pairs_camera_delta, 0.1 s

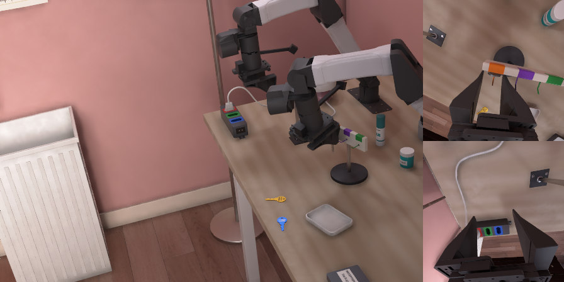R 180 -167 1924, 16 83 53, 29 47 -83, 75. L 318 -10 1648, 30 68 66, 58 42 -70, 39. Camera 964, -13 -86 -50

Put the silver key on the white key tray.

R: position x=+0 y=+0 z=+0 | L: position x=-1 y=-1 z=-1 grip=+1
